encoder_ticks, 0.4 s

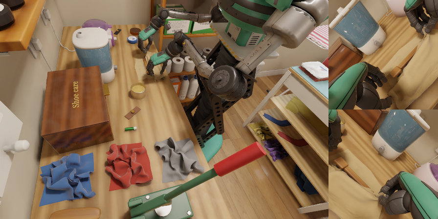R joints -24 14 12 118 29 -61 -19, 346 -289 55, -1 0 -100, 97 23 -1, 0, tips 16 48 121, 20 57 126, 4 52 123, -12 50 122, -28 52 109. L joints 34 15 -87 101 -1 -79 76, 319 -94 52, 0 1 -100, -98 22 0, 33, tips 14 -22 124, 22 -72 126, 4 -68 125, -12 -70 122, -28 -72 109. Torso joints 439. Base. Camera 492 596 614, -21 -59 -78, -97 22 10
1775,2210,2181,3389,2376,1354,1835,0,16,48,121,20,57,126,4,52,123,-12,50,122,-28,52,109,2440,2216,1063,3200,2039,1146,2918,33,14,-22,124,22,-72,126,4,-68,125,-12,-70,122,-28,-72,109,439,0,0,2048

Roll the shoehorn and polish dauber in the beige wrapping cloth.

1775,2210,2181,3389,2376,1354,1835,0,18,65,112,20,41,119,4,49,122,-12,50,122,-28,52,109,2436,2204,1065,3189,2035,1140,2924,45,15,-18,125,21,-76,125,4,-76,125,-12,-77,122,-28,-79,109,439,0,0,2048
